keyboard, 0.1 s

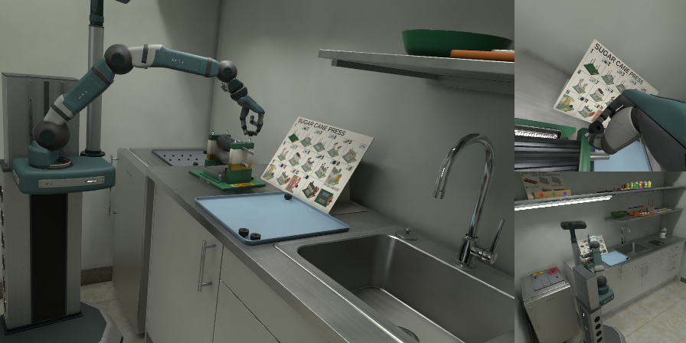R 7 251 1553, 0 100 1, 99 -1 17, 10, tips 15 30 124, 16 65 125, 6 45 63. Base. Camera 1371, 3 25 97, 99 -12 0

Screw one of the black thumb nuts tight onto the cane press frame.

> f2 x10
